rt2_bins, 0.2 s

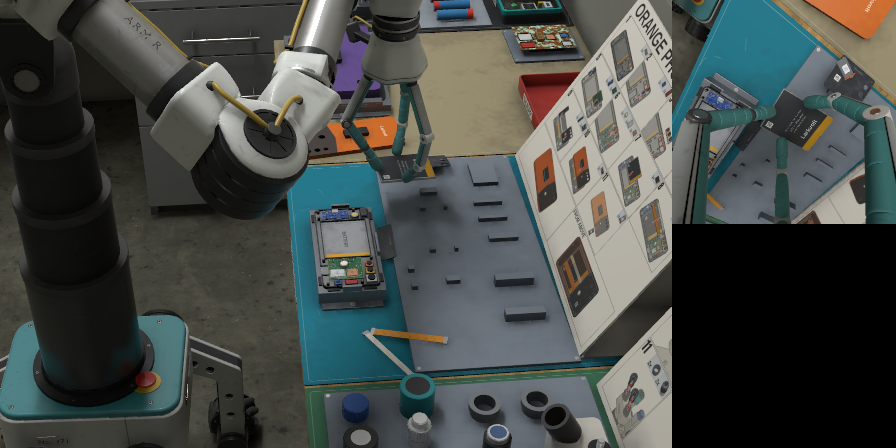R 474 -70 67, 0 0 -100, 99 14 0, 45, tips 0 -18 197, 31 15 199, -31 14 199. Base. Camera 343 -1325 958, 3 78 -62, 100 -5 0

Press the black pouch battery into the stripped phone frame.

0 118 116 128 129 127 64 211 128 128 128 128 128 128 128 128 128 128 128 128
